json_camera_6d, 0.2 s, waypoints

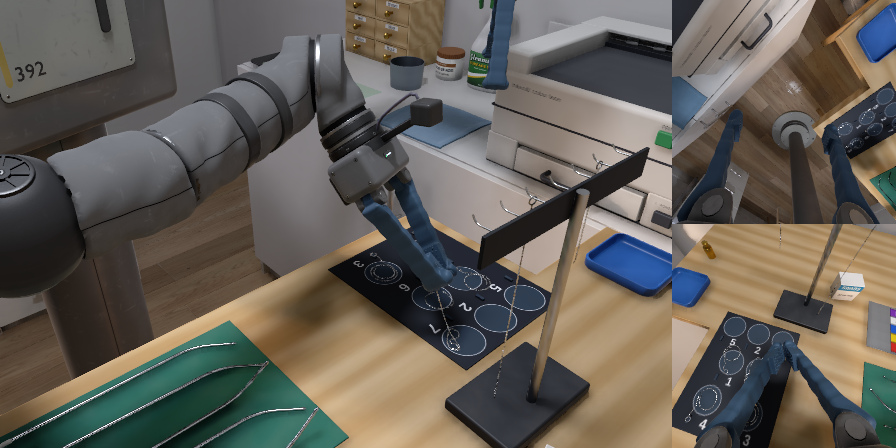R 111 55 654, 53 84 9, -42 35 -84, 0. L 235 -235 890, 1 84 55, -19 54 -82, 124. Camera 477, -1 -84 -54
{"right": {"position": [0.111, 0.055, 0.654], "rotation": [0.735, -0.410, -0.540, -0.420, 0.350, -0.837], "gripper": 0.000}, "left": {"position": [0.235, -0.235, 0.890], "rotation": [0.981, 0.099, -0.168, -0.195, 0.536, -0.821], "gripper": 0.124}}

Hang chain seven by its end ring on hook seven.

{"right": {"position": [0.103, 0.013, 0.616], "rotation": [0.769, -0.572, -0.284, -0.301, 0.067, -0.951], "gripper": 0.000}, "left": {"position": [0.235, -0.235, 0.890], "rotation": [0.981, 0.099, -0.168, -0.195, 0.536, -0.821], "gripper": 0.124}}
